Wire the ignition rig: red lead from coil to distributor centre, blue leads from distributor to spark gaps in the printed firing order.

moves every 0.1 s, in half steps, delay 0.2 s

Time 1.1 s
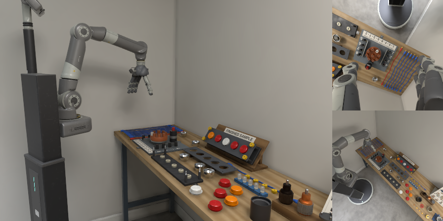C511 R457551688500600500425500566152t500408676i530590678m500590678r470590678e378462633

hold
Ri500503499r500503499
Ri500513494r500513494
Ri500520490r500520490
Ri500528483r500528483
Ri500522485r500522485
Ri500512491r500512491
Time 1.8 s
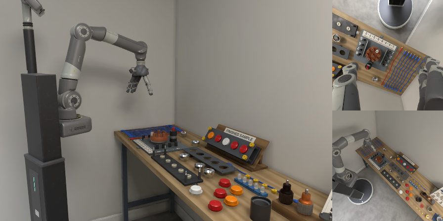C511 R457551688500600500425500566152t500408676i530606671m500590678r470606671e378462633

Ri500506495r500506495
Ri500503497r500503497
Rt500501500m500499500
R498510508t500509500m500491500
R496528522500502500500t500512500m500488500
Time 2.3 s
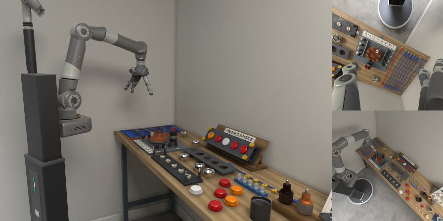C511 R457551688500600500425500566152t500407676i530623659m500590678r470623659e378462633

R490550539500504500500t500511499m500489499
R488566551502506500500t500509499m500490499
R486578560502506500500t500508500m500489500
R484588568502506502500t500507500m500488500
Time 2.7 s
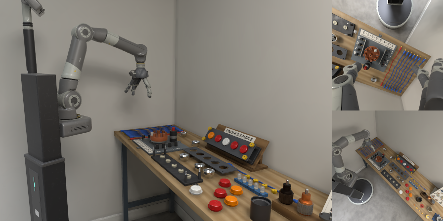C511 R456557693500600500426500567136t500418676i530621660m500578678r470621660e380463636

R483594574502506500500t500507500m500488500
R483596574504506501500t500507500m500488500
R481596574504504501500t500507500m500488500
R484594572504504501500t500508500m500488500
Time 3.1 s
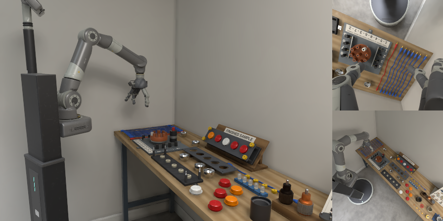C511 R453576708498600500429499571114t500427676i530621660m500564678r470621660e386467648

R484596572504506501500t500509500m500488498
R483596574504506499500t500509499m500488492
R484592572504506499500t500510499m500488487e515552568
R484588568504506501500t500510500m500487485
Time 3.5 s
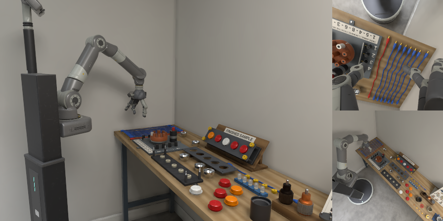C511 R449597724497600502432497574091t500435676i530621660m500550678r470621660e392477662

R487578555502504500500t500510500m500489489
R493566537502504500500t500510497m500490494
R496542522t500512491m500491499
R498516510t500512486m500495500
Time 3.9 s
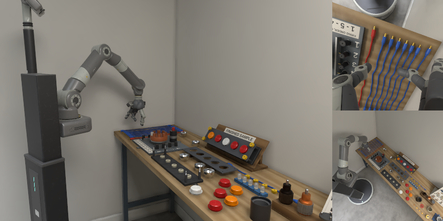C511 R445617738496600502436496576064t500446676i530621660m500533662r470621660e396489676

Rt500512485m500495500
Rt500511490m500495500
R500500498t500508495m500496500
Rt500507499
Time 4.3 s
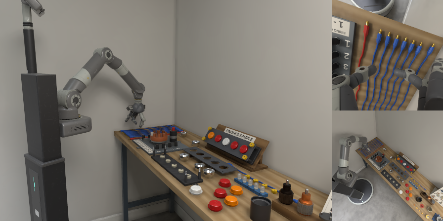C511 R445622742496600503437495577040t500462663i530621660m500525660r470621660e397492679

Rt500505500 B504500497
Rt500507501 B514500490
Rt500503500i500503497m500497499r500503497 B528499479
Rt500506498i500500499m500490496r500500499 B541499469
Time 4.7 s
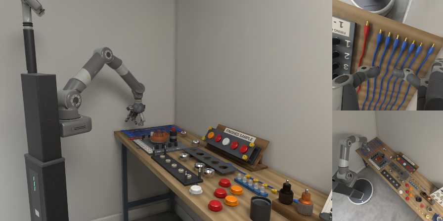C511 R445622741497600504437495577027t500471658i530621660m500521660r470621660e398492679

Rt500500499i500504497m500499499r500504497 B551498464
R502500500t500505498i500503498m500495498r500503498 B556498460
Rt500501501i500508493m500506502r500508493 B557498460
Ri500504496r500504496 B553498463
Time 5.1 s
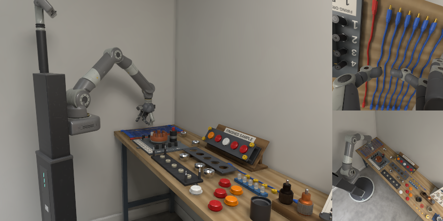C511 R468622745497600504444495583016t500476657i530619662m500515658r470619662e416492687

Rm500505502 B544499468
B532499477
B518500486
R496498499
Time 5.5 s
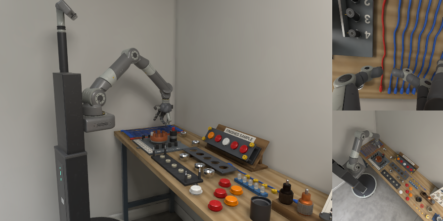C511 R501623747497600504454495588020t500477658i530624657m500520660r470624657e441492696

hold
R496498499500500498500
hold
hold
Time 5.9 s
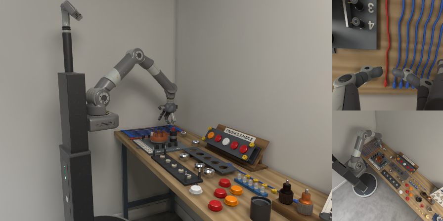C511 R506622747497600504456495590021t500477658i530625657m500521660r470625657e446492697

hold
hold
hold
hold
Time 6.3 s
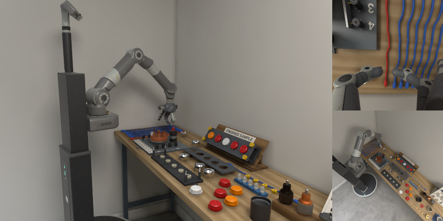C511 R506622747498600504456495590021t500477658i530625657m500521660r470625657e446492697

R500494500e500494500
R500482500e500482500
R500470500e500470500
R500460500e500462500
R500450500e496454497
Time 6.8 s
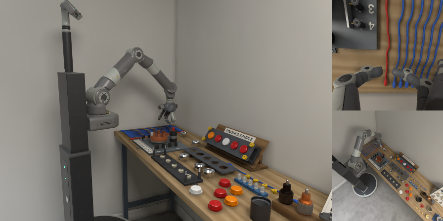C511 R506620747498600504456495590021t500477658i530625657m500521660r470625657e446490697

R500450500e496454497
R498456498e500458500
R500458498e500458500
R500458500e500458500
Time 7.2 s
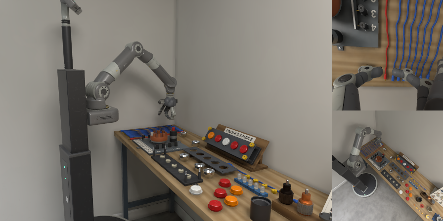C511 R506610747498600505456495590021t500477658i530625657m500521660r470625657e445481696

R500460500e502460500
R500458500e500460500
R500462500e500462500
R500462500e500462500
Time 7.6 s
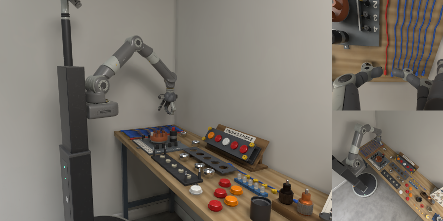C511 R506601747498600504456495590021t500477658i530625657m500521660r470625657e446471696

R500462500e500462500
R500464500e502462500
R500464500e502462502
R500466500e502464502
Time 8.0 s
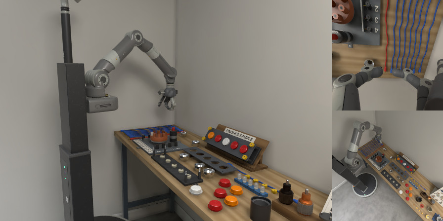C511 R506592747498600504456495590021t500477658i530625657m500521660r470625657e445463696

R500476500e504470503
hold
R500498500
hold
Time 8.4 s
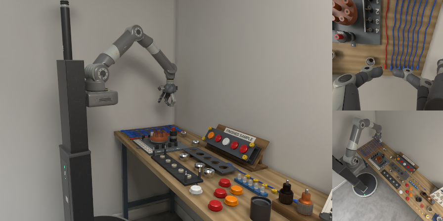C511 R506585747498600504456495590021t500477658i530625657m500521660r470625657e446455697

hold
hold
R504512513
R509526526
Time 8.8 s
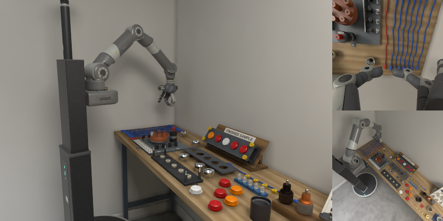C511 R506585747498600504456495590021t500477658i530625657m500521660r470625657e446455697

R520544535
R532556535
R542570535
R552578535
